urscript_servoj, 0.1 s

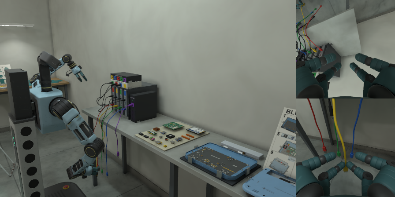R joints 31 28 -127 87 -59 -79 -139, 307 -79 435, 88 32 -35, 34 -94 0, 36, tips 19 -26 111, 19 26 111, -19 9 129, -19 -8 128. L joints 153 80 -111 110 108 -93 -76, 434 336 1015, 50 -18 -85, 34 94 0, 37, tips 19 27 111, 19 -26 111, -19 -18 131, -19 19 131. Torso joints 473. Base. Camera -317 -1495 1324, 60 77 -24, 79 -62 -1
servoj([0.5483, 0.4818, -2.2154, 1.5149, -1.0251, -1.3769, -2.4206]) # right
rq_move(172) # right
set_thumb([0.019, -0.026, 0.111]) # right
set_index([0.019, 0.026, 0.111]) # right
set_middle([-0.019, 0.009, 0.129]) # right
set_ring([-0.019, -0.008, 0.128]) # right
servoj([2.6735, 1.3979, -1.9401, 1.9275, 1.8877, -1.6287, -1.3320]) # left
rq_move(171) # left
set_thumb([0.019, 0.027, 0.111]) # left
set_index([0.019, -0.026, 0.111]) # left
set_middle([-0.019, -0.018, 0.131]) # left
set_ring([-0.019, 0.019, 0.131]) # left
set_torso([0.473])
set_base([0.000, 0.000, 0.0000])

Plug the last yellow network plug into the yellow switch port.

set_index([0.019, 0.027, 0.111]) # right
set_middle([-0.019, -0.010, 0.118]) # right
set_ring([-0.019, 0.010, 0.118]) # right
rq_move(170) # left
set_index([0.019, -0.027, 0.111]) # left
set_middle([-0.019, -0.019, 0.130]) # left
set_ring([-0.019, 0.019, 0.130]) # left
set_base([0.000, 0.000, -0.0002])
